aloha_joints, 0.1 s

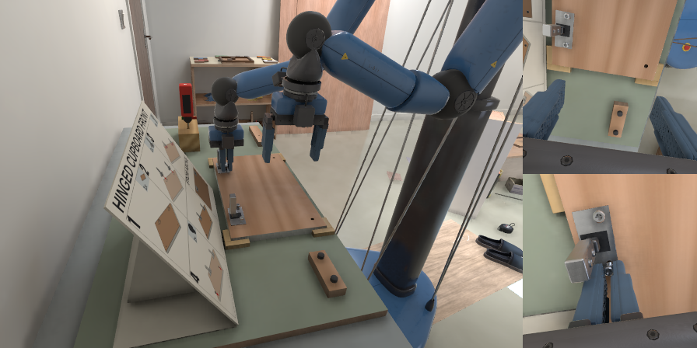R joints -6 26 55 0 -80 -76, 576 -164 60, 0 -1 -100, -99 14 0, 10. L joints -12 16 99 2 -113 94, 515 112 220, 2 -4 -100, -99 16 -3, 94. Torso joints 819. Base. Camera 790 597 483, -35 -80 -49, -93 37 4
[-0.217, 0.280, 1.720, 0.033, -1.967, 1.636, 1.00, -0.108, 0.452, 0.953, -0.008, -1.404, -1.322, 0.10, 0.819, 0.000, 0.000, 0.000]

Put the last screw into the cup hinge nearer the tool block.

[-0.218, 0.281, 1.719, 0.033, -1.967, 1.636, 1.00, -0.107, 0.457, 0.934, -0.008, -1.390, -1.322, 0.00, 0.819, 0.000, 0.000, 0.000]
